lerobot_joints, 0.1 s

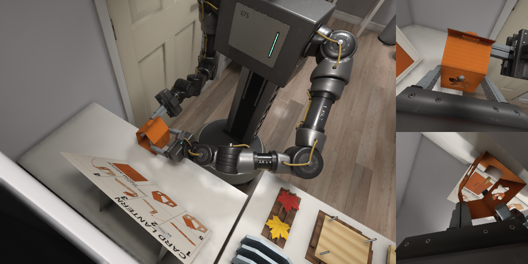R joints -7 0 -21 122 14 -24 -54, 536 -133 905, 99 15 0, -10 70 -71, 1. L joints 54 22 -70 86 -32 7 -129, 564 -63 860, 14 -93 -34, -99 -15 0, 89. Torso joints 692. Base. Camera 875 316 1592, -48 -33 -81, -65 76 7
{"right_j1.pos": -7.2, "right_j2.pos": -0.3, "right_j3.pos": -21.5, "right_j4.pos": 122.5, "right_j5.pos": 14.1, "right_j6.pos": -24.4, "right_j7.pos": -54.2, "right_grip.pos": 0, "left_j1.pos": 53.9, "left_j2.pos": 22.5, "left_j3.pos": -69.6, "left_j4.pos": 85.7, "left_j5.pos": -32.0, "left_j6.pos": 7.5, "left_j7.pos": -129.3, "left_grip.pos": 81, "t1.pos": 692.2, "forward.pos": 0.0, "left.pos": 0.0, "turn_left.pos": 0.0}

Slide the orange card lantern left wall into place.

{"right_j1.pos": -7.2, "right_j2.pos": -0.3, "right_j3.pos": -21.5, "right_j4.pos": 122.3, "right_j5.pos": 14.0, "right_j6.pos": -24.2, "right_j7.pos": -54.2, "right_grip.pos": 17, "left_j1.pos": 54.0, "left_j2.pos": 22.4, "left_j3.pos": -69.6, "left_j4.pos": 85.6, "left_j5.pos": -32.0, "left_j6.pos": 7.6, "left_j7.pos": -129.3, "left_grip.pos": 79, "t1.pos": 692.2, "forward.pos": 0.1, "left.pos": 0.0, "turn_left.pos": 0.0}
